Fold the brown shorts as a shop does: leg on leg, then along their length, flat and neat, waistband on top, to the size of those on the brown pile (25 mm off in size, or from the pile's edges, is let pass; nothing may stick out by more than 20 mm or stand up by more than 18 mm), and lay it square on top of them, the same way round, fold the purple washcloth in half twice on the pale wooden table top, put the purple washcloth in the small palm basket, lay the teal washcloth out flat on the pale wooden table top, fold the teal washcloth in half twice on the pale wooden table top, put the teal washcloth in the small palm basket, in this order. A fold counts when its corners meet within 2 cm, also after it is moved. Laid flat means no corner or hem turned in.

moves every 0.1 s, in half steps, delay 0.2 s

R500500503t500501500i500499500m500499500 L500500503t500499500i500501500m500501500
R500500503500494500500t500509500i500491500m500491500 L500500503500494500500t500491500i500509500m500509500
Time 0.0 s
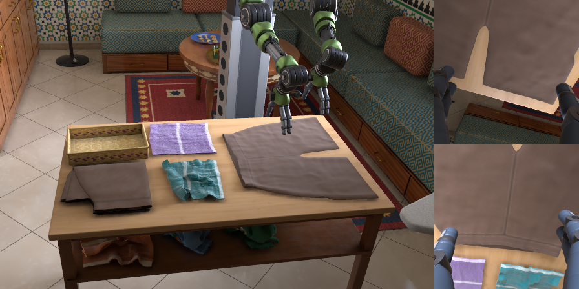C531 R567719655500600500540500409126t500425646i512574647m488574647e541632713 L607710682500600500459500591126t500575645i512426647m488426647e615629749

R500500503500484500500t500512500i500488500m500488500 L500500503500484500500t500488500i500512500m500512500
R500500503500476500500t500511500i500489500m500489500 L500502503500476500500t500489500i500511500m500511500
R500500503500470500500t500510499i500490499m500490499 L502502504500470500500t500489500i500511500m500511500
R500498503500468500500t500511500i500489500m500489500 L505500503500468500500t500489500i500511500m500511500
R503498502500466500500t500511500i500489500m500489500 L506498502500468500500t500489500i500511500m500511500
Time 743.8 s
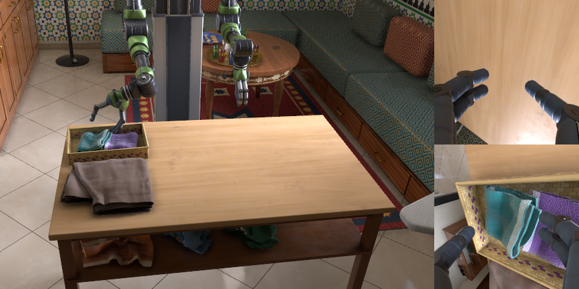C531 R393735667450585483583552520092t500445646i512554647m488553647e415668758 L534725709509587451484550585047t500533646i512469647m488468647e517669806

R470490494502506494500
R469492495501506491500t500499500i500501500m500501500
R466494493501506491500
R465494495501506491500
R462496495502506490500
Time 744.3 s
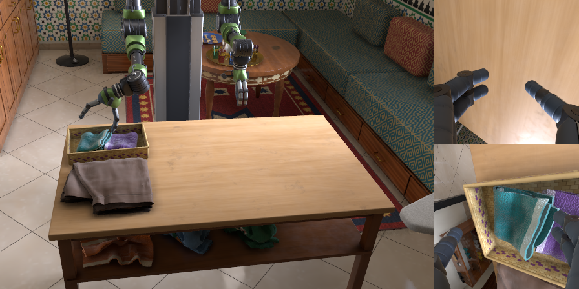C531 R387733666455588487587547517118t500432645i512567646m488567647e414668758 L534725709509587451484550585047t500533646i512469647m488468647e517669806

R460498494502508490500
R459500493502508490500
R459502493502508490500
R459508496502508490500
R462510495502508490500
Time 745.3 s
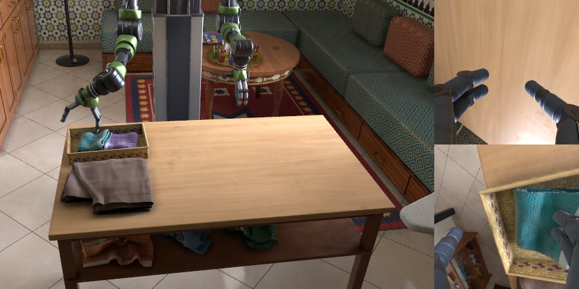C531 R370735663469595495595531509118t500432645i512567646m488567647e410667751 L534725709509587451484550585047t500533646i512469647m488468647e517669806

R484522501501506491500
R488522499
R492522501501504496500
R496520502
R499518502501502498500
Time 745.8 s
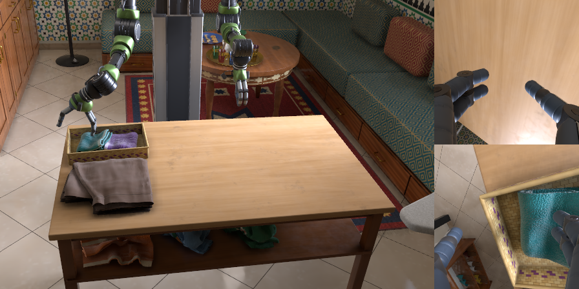C531 R366740663474597498597526505118t500432645i512567646m488567647e408665747 L534725709509587451484550585047t500533646i512469647m488468647e517669806

R500516500
R503512500
R506512499
R508512499
R508512499
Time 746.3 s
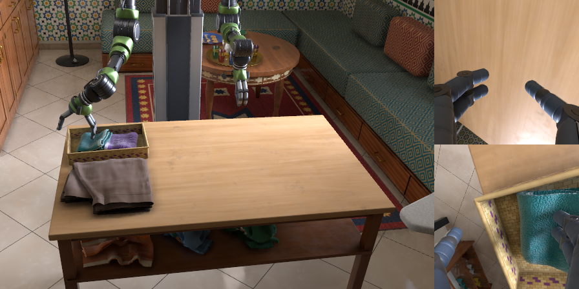C531 R366744663475597499597525504118t500432645i512567646m488567647e407665745 L534725709509587451484550585047t500533646i512469647m488468647e517669806

R507512500
R504512501
R503510500
R502508501
hold
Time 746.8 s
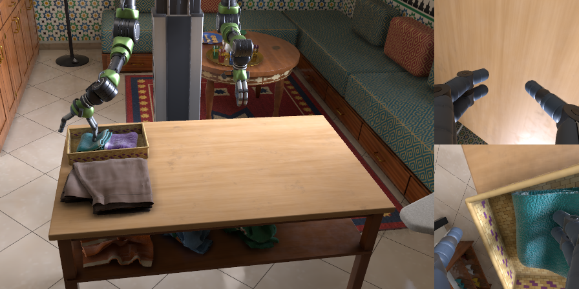C531 R367746662475597499597525504118t500432645i512567647m488567647e407664743 L534725709509587451484550585047t500533646i512469647m488468647e517669806

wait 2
R498502499
R497502498500498500500i500501500
R493502495500496500500
R492502497500496500500
R491502496498496499500
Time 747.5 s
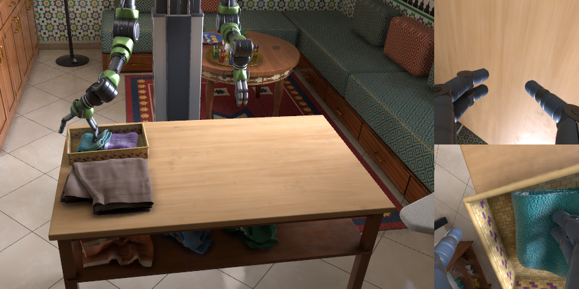C531 R367747662476597499597524505118t500432645i512567647m488567647e407664742 L534725709509587451484550585047t500533646i512469647m488468647e517669806

R491502496500496500500
R490502493500494500500i500499500
R490502493499494502500
R489502495499494502500
R489502495500494500500
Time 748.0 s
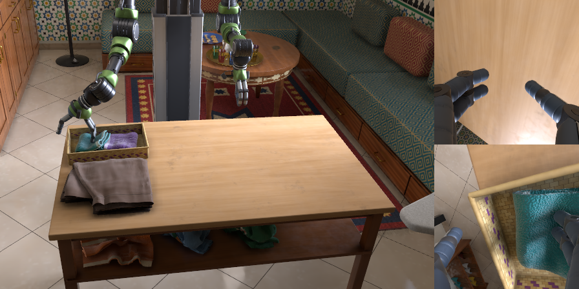C531 R365747661476597498597524508118t500432645i512568646m488567647e406664742 L534725709509587451484550585047t500533646i512469647m488468647e517669806

R489502495500494500500
R490502493500494500500
R490502493499494502500
R490502493499494502500
R489502495500494500500
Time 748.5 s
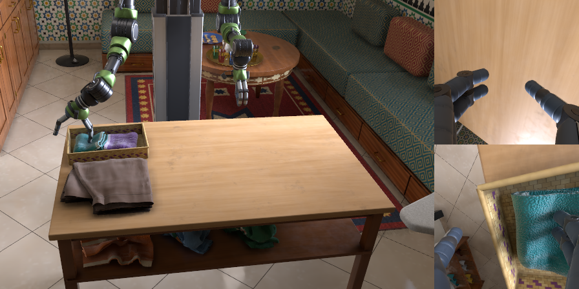C531 R363747659476597497596524513118t500432645i512567646m488567647e406664741 L534725709509587451484550585047t500533646i512469647m488468647e517669806

R489502495500494500500m500500499
R491502496500494500500i500499501
R492502494
R493500495499496502500
R495500497
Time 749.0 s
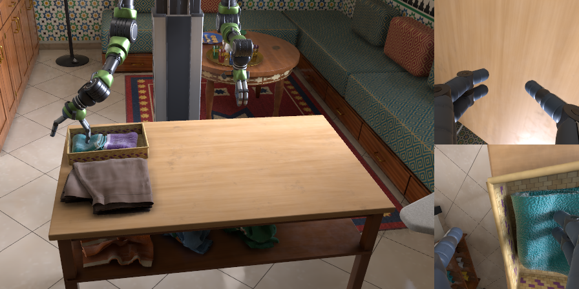C531 R361747657476597496595524518118t500432645i512567646m488567646e405663741 L534725709509587451484550585047t500533646i512469647m488468647e517669806

Rm500500501
R498502499i500498500
hold
hold
Rm500499500
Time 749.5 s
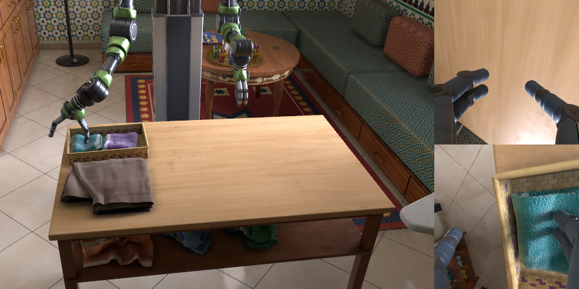C531 R360747656476597495595525519118t500432645i512567647m488568646e404663740 L534725709509587451484550585047t500533646i512469647m488468647e517669806

hold
R500500503
R500498503
R502496501i500501500
R503496500
R506496499
R507496500
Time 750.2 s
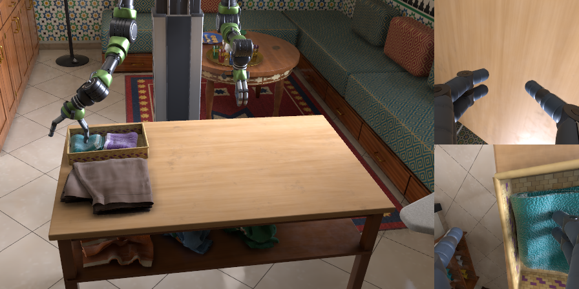C531 R360746656476597495595525519118t500432645i512566647m488567646e405663741 L534725709509587451484550585047t500533646i512469647m488468647e517669806

R507494500
R507494500
R504490501
R504486501
R504478501
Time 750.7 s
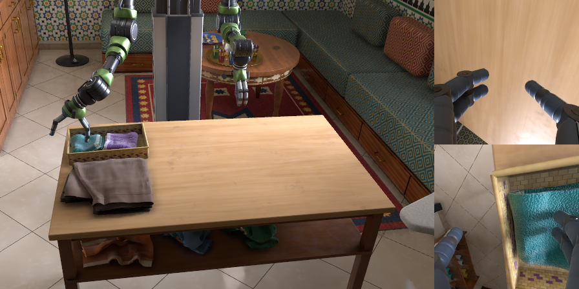C531 R361745656476597495595525519118t500432645i512567647m488567646e405663741 L534725709509587451484550585047t500533646i512469647m488468647e517669806

R505472503
R508468506
R511470505
R509480504
hold
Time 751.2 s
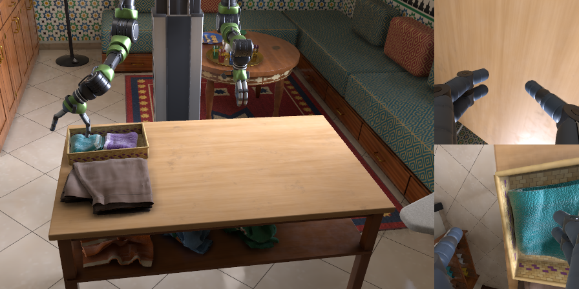C531 R362739656476597495595525519118t500432645i512567647m488567646e406664744 L534725709509587451484550585047t500533646i512469647m488468647e517669806

hold
hold
R502500504500500497500t500505500i500496500m500495500
R507498507501498496500t500512500i500488500m500488500
R510498510500498493500t500512500m500488500
R515498510501498491500t500512500i500489500m500488500
